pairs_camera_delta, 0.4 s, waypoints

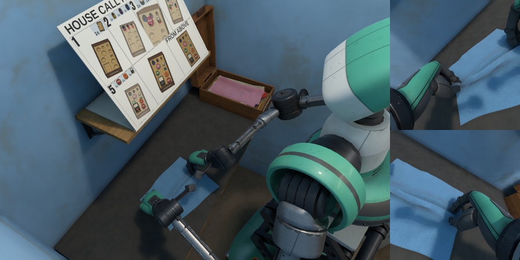R 3 173 1035, -5 69 72, -70 -54 47, 17, tips 15 32 124, 24 61 125, 6 67 125, -10 40 66, -21 39 59. L -127 281 940, 4 58 81, 71 55 -44, 0, tips 14 -38 125, 24 -49 125, 7 -50 125, -10 -43 56, -22 -42 51. Base. Camera 912, -3 -65 -76

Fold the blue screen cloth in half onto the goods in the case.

R: position x=+1 y=+1 z=+1 rotation rx=-0.2 ry=+0.1 rz=-0.1 grip=-17 thumb thumb_x=+1 thumb_y=+14 thumb_z=-5 index index_x=-2 index_y=-9 index_z=-2 middle middle_x=+0 middle_y=-10 middle_z=-3 ring ring_x=+0 ring_y=+0 ring_z=-4 little little_x=+1 little_y=+0 little_z=-4 | L: position x=+0 y=+0 z=+0 thumb thumb_x=+3 thumb_y=-21 thumb_z=-8 index index_x=-3 index_y=+10 index_z=-4 middle middle_x=-1 middle_y=+8 middle_z=-5 ring ring_x=+0 ring_y=+0 ring_z=+0 little little_x=+0 little_y=+0 little_z=+0 | base forward=+0 left=+0 turn_left=+0.0
